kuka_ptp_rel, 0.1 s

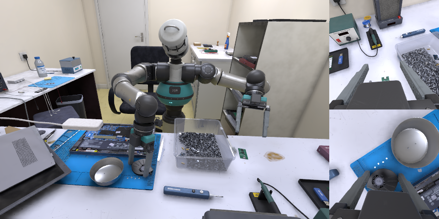R joints 94 17 -93 56 81 -88 78, 574 -119 22, 18 -14 -97, -62 -79 0, 72. L joints 39 73 -17 120 71 -71 21, 472 282 127, 72 -20 -66, -27 -96 0, 79. Torso joints 24. Camera 992 -1 472, -89 -6 -46, -7 100 1

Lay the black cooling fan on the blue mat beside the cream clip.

R: GRIP(69.1)
